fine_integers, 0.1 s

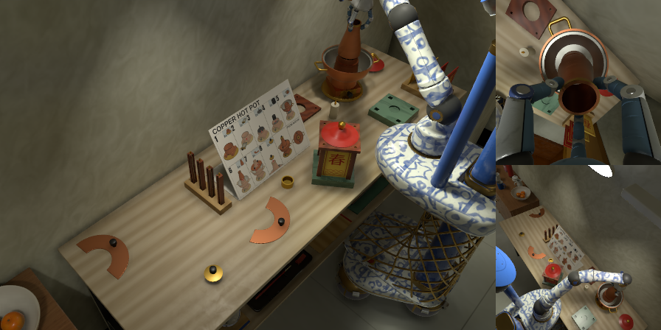R 597 -215 340, 14 2 -99, 17 -98 0, 51, tips 0 -33 146, 28 17 146, -29 18 146. Base. Camera -316 1326 1339, 48 -48 -73, -71 -71 0
59706,-21536,33981,-31137,-2738,-2162,5072,0,-3292,14597,2845,1748,14610,-2881,1763,14628,0,0,0

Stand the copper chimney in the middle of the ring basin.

59648,-21466,32755,-31154,-2593,-2154,3616,0,-577,13452,-624,-18,12711,508,-262,12659,4,-3,0
